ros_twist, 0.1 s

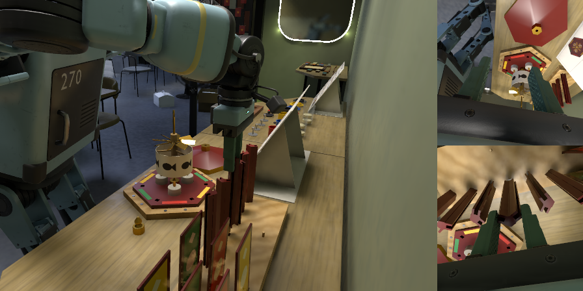R 516 -224 206, 1 -1 -100, -27 -96 1, 28. L 357 353 320, -13 -40 -91, 95 -32 1, 50. Base. Camera 533 -796 468, -7 93 -37, 99 10 4

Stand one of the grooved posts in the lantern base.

right_twist: {linear: {x: -0.074, y: 0.051, z: 0.022}, angular: {x: -0.02, y: 0.00, z: 0.62}}
right_gripper: {position: 0.000}
left_twist: {linear: {x: 0.000, y: 0.000, z: 0.000}, angular: {x: 0.00, y: 0.00, z: 0.00}}
left_gripper: {position: 0.050}
cmd_vel: {linear: {x: 0.000, y: 0.000}, angular: {z: 0.00}}
